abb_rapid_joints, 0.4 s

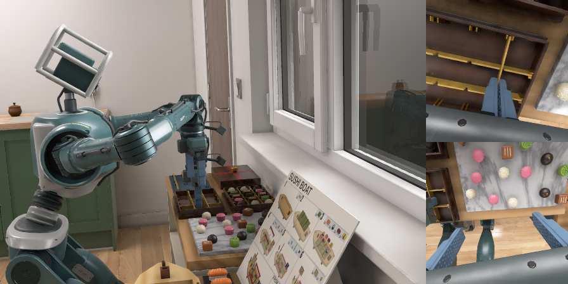R joints 110 56 -90 115 106 -100 51, 391 -228 164, 1 -1 -100, 17 -99 1, 110. L joints 97 6 -99 91 97 -81 84, 412 -50 31, 0 0 -100, 0 -100 0, 2. Torso joints 275. Base. Camera 249 -1777 544, 12 98 -18, 99 -13 -5
T_ROB_R: MoveAbsJ [109.8,55.9,-90.0,115.4,106.3,-99.9,51.3], vmax, fine, tool0;
T_ROB_R: g_MoveTo 110.0;
T_ROB_L: MoveAbsJ [96.7,6.2,-99.4,90.7,96.7,-81.3,83.7], vmax, fine, tool0;
T_ROB_L: g_MoveTo 1.7;
Set_torso [275.1];
Set_base [0.0,0.0,0.0];

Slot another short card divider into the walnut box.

T_ROB_L: g_MoveTo 15.7;
